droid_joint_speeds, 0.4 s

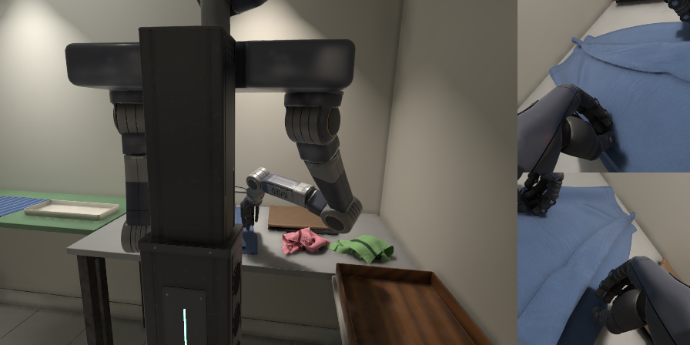R joints 32 32 -87 95 11 -66 37, 447 6 825, -1 -1 -100, 91 41 -1, 12, tips 15 33 124, 21 60 125, 4 60 125, -13 61 122, -28 63 110. L joints 19 -2 -8 99 18 -63 -29, 454 212 798, 3 -1 -100, -96 26 -3, 6, tips 16 -37 124, 21 -58 125, 4 -57 125, -13 -53 122, -27 -55 109. Torso joints 622. Base. Camera -594 -186 1259, 97 14 -21, 15 -99 2

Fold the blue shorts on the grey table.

[-0.31, 0.25, 0.14, -0.19, 0.48, 0.05, -0.34, 0.88, 0.000, 0.000, 0.000, 0.000, 0.000, 0.000, 0.000, 0.000, 0.000, 0.000, 0.000, 0.000, 0.000, 0.000, 0.000, 0.00, 0.00, 0.00, 0.00, 0.00, 0.00, 0.00, 0.91, 0.000, 0.000, 0.000, 0.000, 0.000, 0.000, 0.000, 0.000, 0.000, 0.000, 0.000, 0.000, 0.000, 0.000, 0.000, 0.000, 0.000, 0.000, 0.000]
